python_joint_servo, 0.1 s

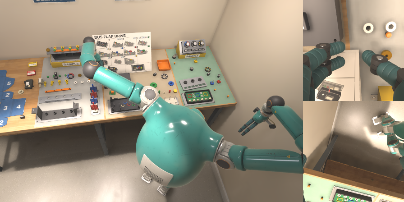R joints 2 132 20 126 -49 75 62, 291 -301 245, 0 0 -100, -93 36 0, 126, tips 0 -75 146, 12 74 147, -12 74 147. L joints 100 129 -120 71 -65 78 84, 135 744 114, 1 -8 -100, -63 78 -7, 22, tips 0 20 146, 12 -19 147, -12 -19 147. Torso joints 485. Base. Camera -491 -70 1217, 49 26 -83, 57 -81 8
right.servo_j([0.036, 2.310, 0.346, 2.206, -0.853, 1.303, 1.084])
right.gripper.move(0.126)
right.move_thumb(0.000, -0.075, 0.146)
right.move_index(0.012, 0.074, 0.147)
right.move_middle(-0.012, 0.074, 0.147)
left.servo_j([1.749, 2.246, -2.098, 1.245, -1.128, 1.366, 1.460])
left.gripper.move(0.022)
left.move_thumb(0.000, 0.020, 0.146)
left.move_index(0.012, -0.019, 0.147)
left.move_middle(-0.012, -0.019, 0.147)
torso.move(0.485)
base.move(0.000, 0.000, 0.000)

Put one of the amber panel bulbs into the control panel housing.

left.servo_j([1.750, 2.245, -2.100, 1.240, -1.127, 1.366, 1.454])
left.move_thumb(0.000, 0.020, 0.145)
